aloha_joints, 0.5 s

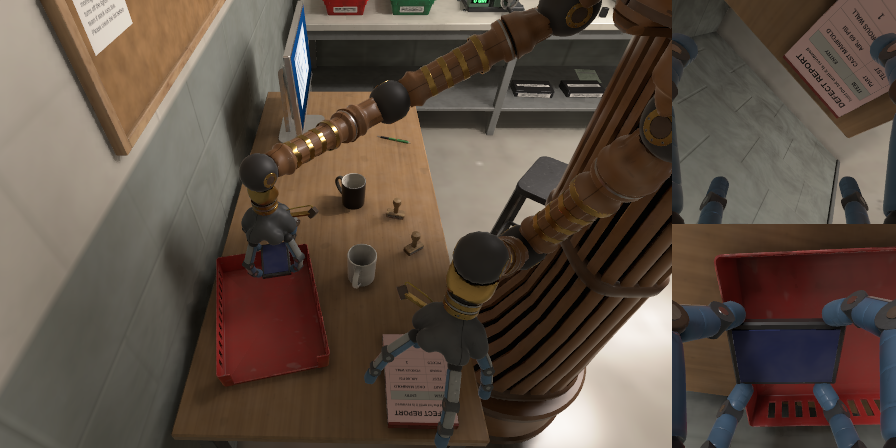R joints -1 59 -61 57 48 -94 -7, 773 89 846, -1 -1 -100, 56 83 -1, 104, tips 0 -61 178, 62 -1 178, -2 62 178, -64 1 179. L joints 106 -20 -75 142 -30 -112 36, 431 452 918, 19 32 -93, 2 -95 -32, 195, tips 0 110 179, 110 0 179, 0 -110 179, -110 0 179. Torso joints 372. Camera 588 765 1670, 2 -69 -72, -100 -2 -1
[1.857, -0.345, -1.301, 2.482, -0.518, -1.952, 0.630, 1.00, 0.000, 0.110, 0.179, 0.110, 0.000, 0.179, 0.000, -0.110, 0.179, -0.110, 0.000, 0.179, -0.017, 1.023, -1.067, 0.994, 0.843, -1.637, -0.128, 0.53, 0.000, -0.061, 0.178, 0.062, -0.001, 0.178, -0.002, 0.062, 0.178, -0.064, 0.001, 0.179, 0.372]

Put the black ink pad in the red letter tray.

[1.857, -0.345, -1.301, 2.482, -0.518, -1.953, 0.630, 1.00, 0.000, 0.110, 0.179, 0.110, 0.000, 0.179, 0.000, -0.110, 0.179, -0.110, 0.000, 0.179, -0.138, 1.061, -1.065, 0.858, 0.862, -1.570, -0.149, 0.46, 0.000, -0.052, 0.176, 0.050, 0.006, 0.176, 0.004, 0.049, 0.176, -0.049, -0.008, 0.176, 0.372]
